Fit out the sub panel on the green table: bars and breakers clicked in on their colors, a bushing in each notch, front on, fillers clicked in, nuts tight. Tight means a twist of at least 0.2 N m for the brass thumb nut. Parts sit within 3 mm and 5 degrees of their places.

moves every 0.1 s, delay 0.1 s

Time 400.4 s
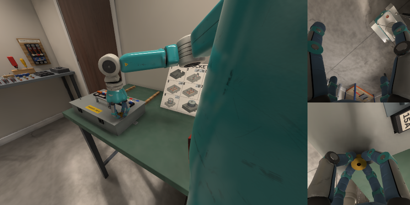C530 R463569343501600501595499468017t500485623i515500623m500516623r484500623e534505351 L383479230501600500550500587126t500573623i573500623m500427623r427500623e399446163 E440530

R501498499500558501500e503515493
R501498499500559500500
R501498500500558500500
R501498500500558500500
R501498500500559501500
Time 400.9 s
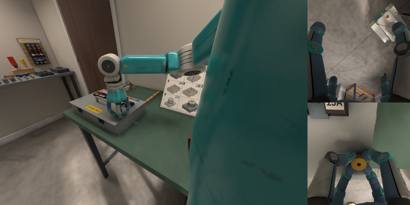C530 R464569343501600501517501401017t500485623i515500623m500516623r484500623e535512348 L383479230501600500550500587126t500573623i573500623m500427623r427500623e399446163 E440530

R501498500500558501500
R501498500500555500500
R501498500500535500500e499512491
R501498500500514500500
hold
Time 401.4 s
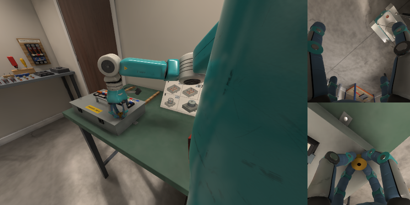C530 R464569343501600501439501421018t500485623i515500623m500516623r484500623e535520343 L383479230501600500550500587126t500573623i573500623m500427623r427500623e399446163 E440530

hold
R501498500500515500500
R501498500500527500500
R501498500500521500500
R501498500500510500500
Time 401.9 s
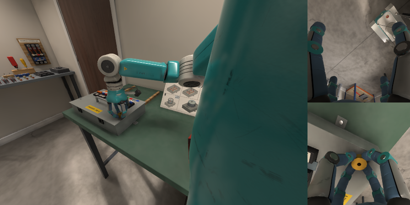C530 R464569343501600500423501437018t500485623i516500623m500517623r484500623e535521341 L383479230501600500550500587126t500573623i573500623m500427623r427500623e399446163 E440530

hold
hold
R501498500501516501500
R501498500501527501500
R500498500500521500500
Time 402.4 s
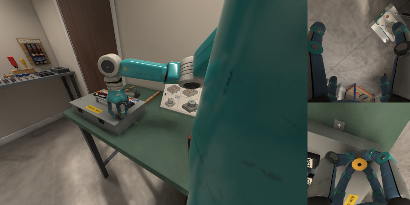C530 R464569343501600501412501453018t500488622i513500622m500519624r483500623e535523340 L383479230501600500550500587126t500573623i573500623m500427623r427500623e398446163 E440530

R498498501t500520487i471501479r534501476
Rt500518488i473501480r535501475
R497498502500502501500i473502480r535502475
Rt500514492i479501486m500470482r528502483
Rt500505498i492501496m500489496r511501496
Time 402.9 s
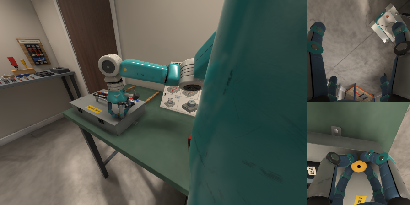C530 R464569342501600500409501459017t500489621i512500622m500519624r482500623e535524340 L383479230501600500550500587126t500573623i573500623m500427623r427500623e398446163 E440530

Rt500499500i501500500m500501500r499500500
Rt500498500i502500500m500502500r498500500
Rt500497499i502500499m500502499r497500499
Rt500497499i502500499m500503499r495500500
Rt500488500i510500499m500508499r491500500
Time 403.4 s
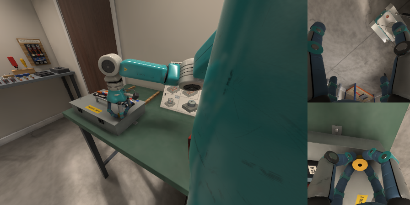C530 R464569343501600501408501461025t500484622i518500623m500523624r479500623e535524339 L383479230501600500550500587126t500573623i573500623m500427623r427500623e399446163 E440530

Rt500486501i511500500m500506500r493500500
Rt500489501i511500500m500503500
Rt500496501i505500501
R501497499i500500501
R501486499
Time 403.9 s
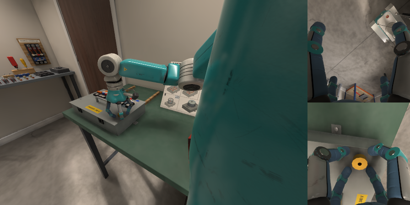C530 R464568343501600501408501460042t500472623i529500623m500528624r472500623e535523339 L383479230501600500550500587126t500573623i573500623m500427623r427500623e399446163 E440530

R502473501500499500500
R506465508500493500500i499500500
R512464517500485500500
R519477527500475500500e519473520
R524491535500469500500e527470521
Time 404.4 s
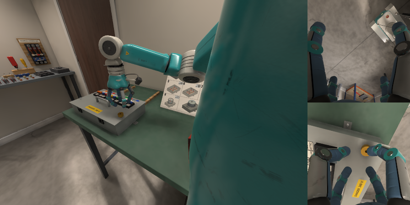C530 R468554350501600501419501442042t500472623i527500624m500527624r472500623e539515347 L383479230501600500550500587126t500573623i573500623m500427623r427500623e399446163 E440530

R522498532500473500500e524477515
R516499522499480500500
R508499511500489500500
hold
R501499499500500500500
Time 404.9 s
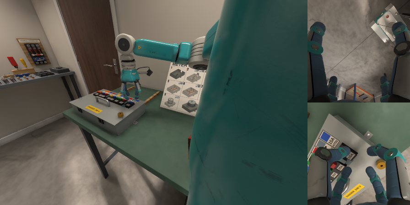C530 R475554360501600500440500420042t500472623i527500624m500527624r472500623e546507351 L383479230501600500550500587126t500573623i573500623m500427623r427500623e399446163 E440530

R501498499
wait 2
B497500500
B493500500
B487500500
B482500500
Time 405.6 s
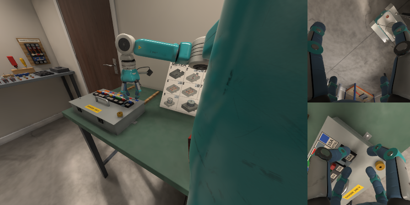C530 R475554360501600500440500420042t500472623i527500624m500527624r472500623e547507351 L383479230501600499550500587126t500573623i573500623m500427623r427500623e399446163 E440530

B477500500
B471500500
B466500500
B461500500
B456500500
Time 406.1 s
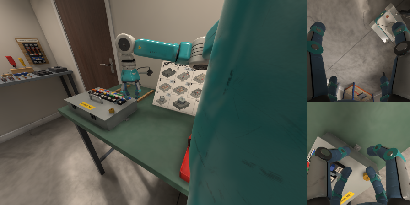C530 R475554360501600500440500420042t500472623i527500624m500527624r472500623e547507351 L383479230501600500550500587126t500573623i573500623m500427623r427500623e399446163 E440530

B452500501
B448500501
B444500501
B441500501
B437500501
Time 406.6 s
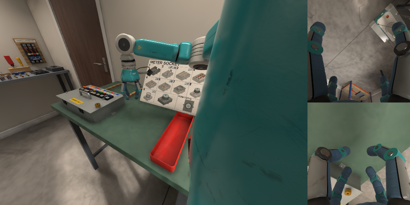C530 R475554360501600500440500420042t500472623i527500624m500527624r472500623e546507351 L383479230501600500550500587126t500573623i573500623m500427623r427500623e399446163 E440530

B434500501
B432500501
B430500501
B428500502
B426500502
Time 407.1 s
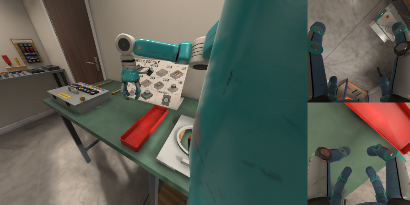C530 R475554360501600500440500420042t500472623i527500624m500527624r472500623e543507353 L383479230501600500550500587126t500573623i573500623m500427623r427500623e395446165 E440530

B426500501
B425500501
B425500501
B426500501
B426500501
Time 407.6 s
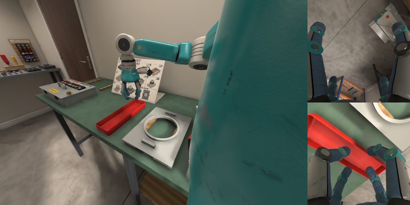C530 R475554360501600500440500420042t500472623i527500624m500527624r472500623e546507351 L383479230501600500550500587126t500573623i573500623m500427623r427500623e398446163 E440530

B427499501
B429500501
B430500499
B432500499
B436500499
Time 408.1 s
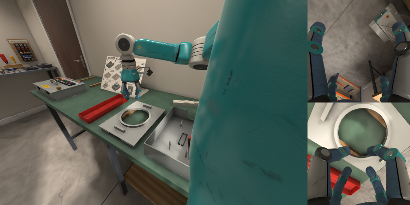C530 R475553360500600500440500420042t500472623i527500624m500527624r472500623e546507351 L383479230501600500550500587126t500573623i573500623m500427623r427500623e398446163 E440530

B438500499
B441500499
B445500500
B450500500
B454500500
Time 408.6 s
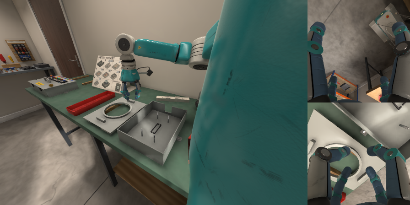C530 R475553360500600500440500420042t500472623i527500624m500527624r472500623e546507351 L383479230501600500550500587126t500573623i573500623m500427623r427500623e398446163 E440530

B458500500
B462500500
B467500500
B473500500
B478500500
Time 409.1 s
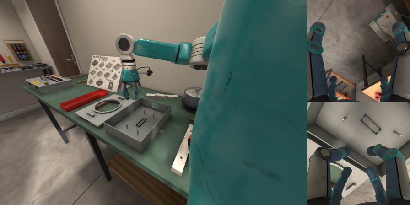C530 R475553360500600500440500420042t500472623i527500624m500527624r472500623e544507352 L383479230501600500550500587126t500573623i573500623m500427623r427500623e397446164 E440530

B483500500
B489500500
B494500500
hold
hold
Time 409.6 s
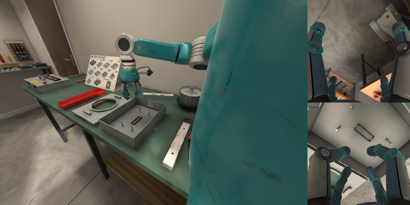C530 R475553360500600500440500420042t500472623i527500624m500527624r472500623e546507351 L383479230501600500550500587126t500573623i573500623m500427623r427500623e398446163 E440530

hold
hold
R504498499t500501500i498500500m500498500r501500500
R515499500t500504499i494500498m500494498r506500498
R529499500t500513495i481500492m500481492r519500493
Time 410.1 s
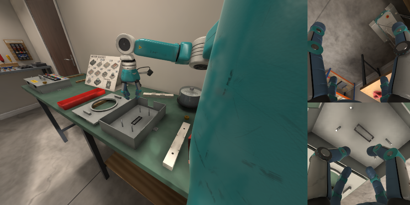C530 R478553360501600500440500420039t500473623i526500623m500526623r473500623e549507351 L383479230501600500550500587126t500573623i573500623m500427623r427500623e399446163 E440530

R544499500t500505499i492500498m500492498r507500498
R552498500t500511495i484500493m500484493r516500493
R555499499t500494503i510500504m500510504r491500504
R555499499
R555499500
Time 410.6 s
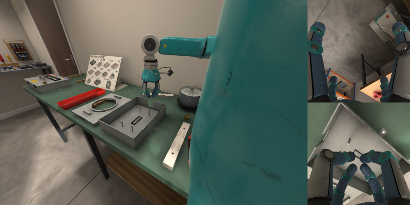C530 R504554360500600500440500420027t500478622i519500621m500519621r481500621e575498349 L383479230501600500550500587126t500573623i573500623m500427623r427500623e399446163 E440530

R555499500500501500500e550474483
R556499500e547475479
R556499500m500501500r499500500e545478475
R556500500
R554502500
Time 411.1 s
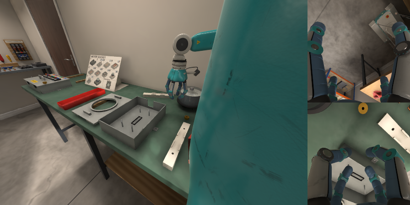C530 R533553360500600500440500420037t500475623i525500623m500525623r475500623e600486337 L383479230501600500550500587126t500573623i573500623m500427623r427500623e398446163 E440530

R546513500
R535527500
R519540500
R506547500
R500540500
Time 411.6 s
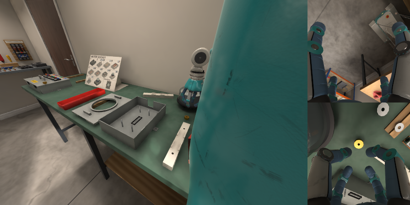C530 R548570360500600499440500420037t500475623i525500623m500525623r475500623e608492327 L383479230501600500550500587126t500573623i573500623m500427623r427500623e398446163 E440530

R500528499
R500514499
hold
hold
hold
R499508499
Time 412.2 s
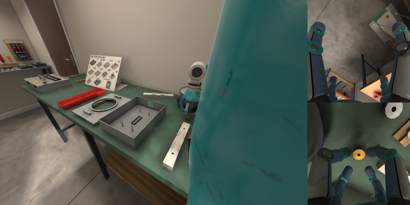C530 R548578360500600499440500420037t500475623i525500623m500525623r475500623e606497327 L383479230501600500550500587126t500573623i573500623m500427623r427500623e399446163 E440530

R498518499
R498520499
R499517499
R500509499
hold
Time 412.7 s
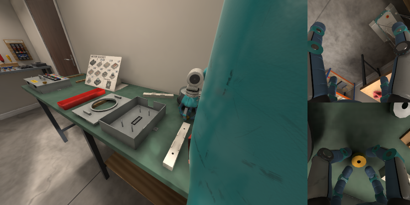C530 R547586360500600499440500420037t500475623i525500623m500525623r475500623e604503327 L383479230501600500550500587126t500573623i573500623m500427623r427500623e399446163 E440530

R501499500
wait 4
R501499500
hold
hold
hold
Rt500506500i495500500m500495500r505500500
hold
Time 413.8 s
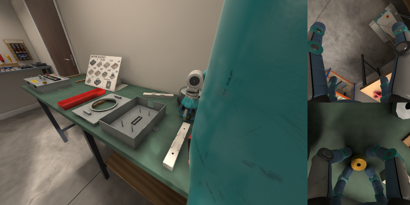C530 R547586360500600500440500420035t500476623i525500623m500525623r475500623e604503327 L383479230501600500550500587126t500573623i573500623m500427623r427500623e398446163 E440530

Ri495500500r505500500
Rt500506500i495500500m500495500r506500500
Rt500505500i495500500m500495500r506500500
Rt500505500i495500500m500495500r506500500
Rt500501500i495500500m500499500r501500500
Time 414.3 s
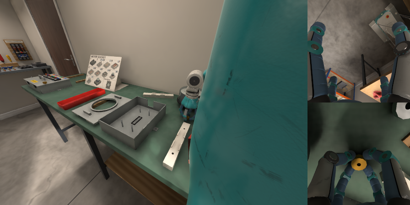C530 R547586360500600500440500420022t500484624i518500624m500519624r482500624e604503327 L383479230501600500550500587126t500573623i573500623m500427623r427500623e398446163 E440530

Rt500504498i496500498m500495498r505500498
Rt500509495i489500494m500488494r513500493
R500500500t500514493i483500490m500481490r520500489
R500493500t500510495i486500493m500485493r516500492
R500481499i487500494r515500493
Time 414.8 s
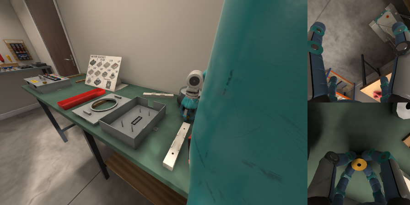C530 R547586360500600500440500420019t500485623i516500623m500518623r483500623e604502327 L383479230501600500550500587126t500573623i573500623m500427623r427500623e398446163 E440530

R501468499
R501458500
R501452500t500511494i485500492m500484492r517500491
R500450500t500512494i483500491m500482491r518500490
R500454499t500514493i481500490m500480490r520500489
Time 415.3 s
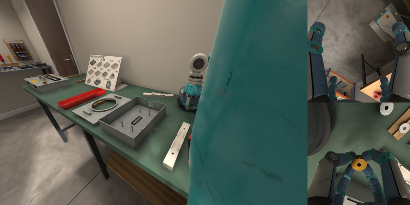C530 R547564360500600500440500420019t500485623i516500623m500518623r484500623e608489328 L383479230501600500550500587126t500573623i573500623m500427623r427500623e398446163 E440530

R501461499
R501473500i482500490
hold
R500497500501500500500
hold
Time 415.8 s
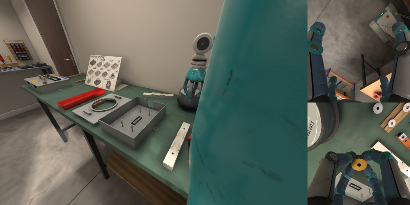C530 R547553360500600500440500420019t500485623i516500623m500517623r484500623e610484327 L383479230501600500550500587126t500573623i573500623m500427623r427500623e398446163 E440530

hold
hold
B504500500
B508500500
B513500500
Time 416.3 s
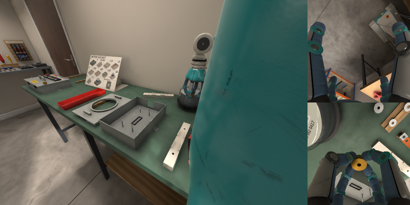C530 R547553360500600500440500420019t500485623i516500623m500517623r484500623e610484327 L383479230501600500550500587126t500573623i573500623m500427623r427500623e398446163 E440530

B517500500
B521500500
B526500499
Rt500511494i485500492m499483491r517500491 B531500499
Rt500509495i488500494m499486493r514500493 B534500499
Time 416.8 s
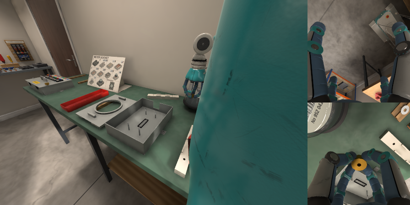C530 R547553360500600501440500420019t500485623i516500623m500517623r484500623e610484327 L383479230501600500550500587126t500573623i573500623m500427623r427500623e398446163 E440530

Rm499486493 B538500499
Rt500510495m499486493 B542500498
Ri487500494m499486493 B546500498
B550500498
B553500498
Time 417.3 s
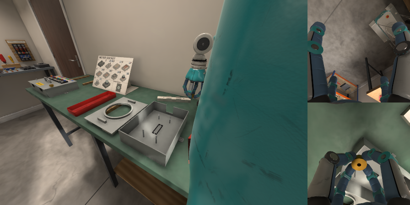C530 R547553360500600500440500420019t500485623i516500623m500517623r484500623e610484327 L383479230501600500550500587126t500573623i573500623m500427623r427500623e398446163 E440530

B556499497
B559499498
B562499500
B564499501
B566499501
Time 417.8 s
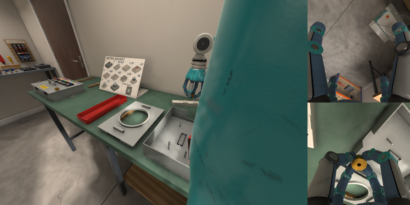C530 R547553360500600500440500420019t500485623i516500623m500517623r484500623e613484326 L383479230501600500550500587126t500573623i573500623m500427623r427500623e401446161 E440530

B569500501
B571500501
B572500501
B573500501
B575500500
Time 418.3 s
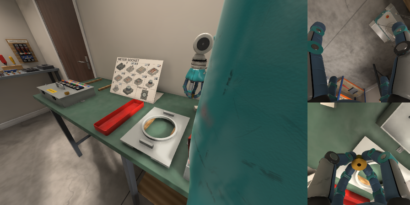C530 R547553360500600500440500420019t500485623i516500623m500517623r484500623e610484327 L383479230501600500550500587126t500573623i573500623m500427623r427500623e398446163 E440530

B576500500
B576500499
B576500499
B576500498
B576500498
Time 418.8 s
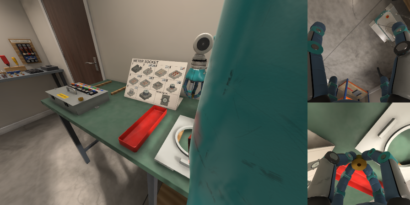C530 R547553360500600500440500420019t500485623i516500623m500517623r484500623e610484327 L383479230501600500550500587126t500573623i573500623m500427623r427500623e398446163 E440530

B575499498
B575499498
B573499500
B572499502
B571500501
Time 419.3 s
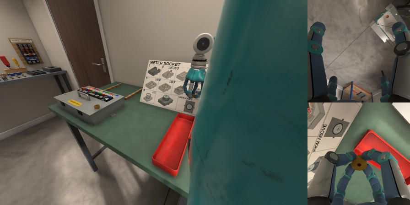C530 R547553360500600500440500420019t500485623i516500623m500517623r484500623e610484327 L383479230501600500550500587126t500573623i573500623m500427623r427500623e398446163 E440530

B569500501
B567500501
B564500500
B562500500
B559500500
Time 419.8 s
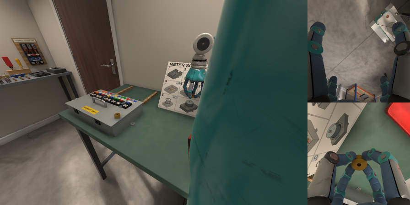C530 R547553360500600500440500420019t500485623i516500623m500517623r484500623e613484325 L383479230501600500550500587126t500573623i573500623m500427623r427500623e402446161 E440530

B557500499
B553500499
B549500499
B546500499
B543499499
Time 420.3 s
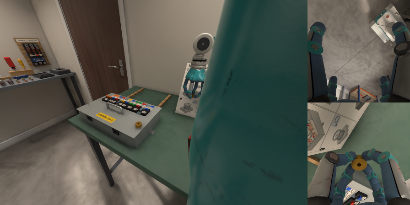C530 R547553360500600500440500420019t500485623i516500623m500517623r484500623e610484327 L383479230501600500550500587126t500573623i573500623m500427623r427500623e399446163 E440530

B539499499
B535499501
B530499502
Rm499486493 B526499502
Rm499486493 B522499502
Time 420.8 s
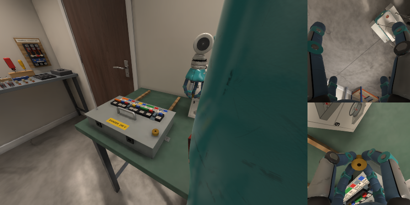C530 R547553360500600500440500420019t500485623i516500623m500517623r484500623e611484326 L383479230501600500550500587126t500573623i573500623m500427623r427500623e400446162 E440530

Rm499486493 B518499502
Rm499485493 B513499502
Rm499485493r514500494 B509499502
Rm499485493
Rm499486493
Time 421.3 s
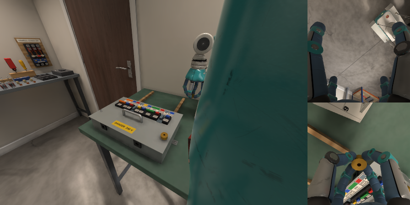C530 R547553360500600500440500420019t500485623i516500623m500517623r483500623e610484327 L383479230501600500550500587126t500573623i573500623m500427623r427500623e399446163 E440530

Ri487500493m499485493r514500493
Rm499485493
Rm499485493
Rm499485493
Ri487500494m499485493
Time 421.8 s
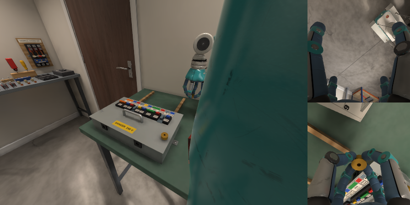C530 R547553360500600500440500420019t500485623i516500623m500517623r483500623e610484327 L383479230501600500550500587126t500573623i573500623m500427623r427500623e399446163 E440530

Rm499485493
Rm498485493
Rm498485493
Rm498485493 B500500500
R493499499500490500500m498485493
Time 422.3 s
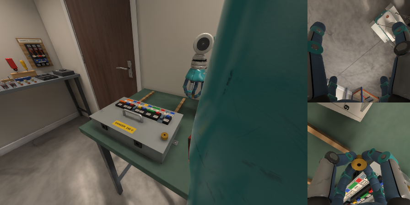C530 R547553360500600500440500420019t500485623i516500623m500517623r483500623e610484327 L383479230501600500550500587126t500573623i573500623m500427623r427500623e399446163 E440530

R482499498500477500500t500509496m498485493
R470498498500464500500m498485493
R462498497500453500500m498485493
R458499497501448500500t500510495m498485492r515500492
R458499496501447501500t500512494i485500492m498483491r517500491
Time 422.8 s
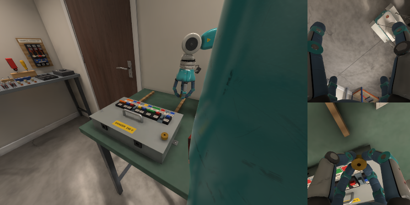C530 R531553359500600501505501400019t500485623i516500623m500517623r484500623e598479340 L383479230501600500550500587126t500573623i573500623m500427623r427500623e399446163 E440530

R458498496500447501500t500513493i483500491m498481490r519500490
R459498497500447501500t500514493i481500490m498480489r520500489e468514519
R458498497500446501500m498480489e466524516
R458499496500446500500m498480489e465526514
R457498497501447501500i482500490m498480489e463524512
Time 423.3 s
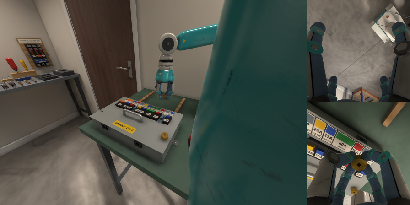C530 R508553357500600500586500449018t500485623i516500623m500517623r484500623e579487350 L383479230501600500550500587126t500573623i573500623m500427623r427500623e398446163 E440530

R457497497501447501500m498480489e462522510
R458498496501446501500m498480489
R458498497501446501500m498480489
R459498497501447500500m498480489
R459498497501447500500m498480489
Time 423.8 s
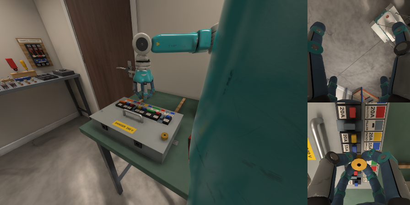C530 R488553356500600500594501535018t500485623i516500623m500517623r484500623e562495354 L383479230501600500550500587126t500573623i573500623m500427623r427500623e399446163 E440530

R458498496500446501500m498480489
R458498496500446501500m498480489
R459498496501447501500m498480489
R459498496501447501500m498480489
R459498497501446501500m498480489e458502494
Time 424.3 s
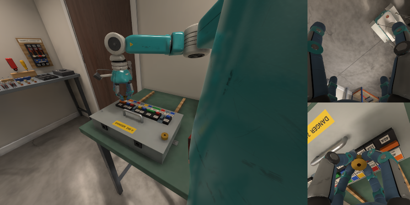C530 R463553354500600499513501599018t500485623i516500623m500517623r484500623e535497354 L383479230501600500550500587126t500573623i573500623m500427623r427500623e399446163 E440530

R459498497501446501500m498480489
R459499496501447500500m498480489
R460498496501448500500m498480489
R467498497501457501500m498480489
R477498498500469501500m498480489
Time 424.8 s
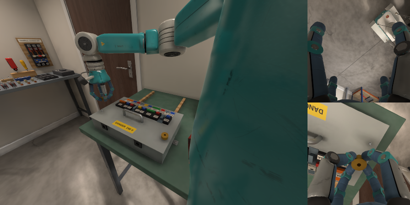C530 R441553353500600500428500569018t500485623i516500623m500517623r484500623e514495349 L383479230501600500550500587126t500573623i573500623m500427623r427500623e399446163 E440530

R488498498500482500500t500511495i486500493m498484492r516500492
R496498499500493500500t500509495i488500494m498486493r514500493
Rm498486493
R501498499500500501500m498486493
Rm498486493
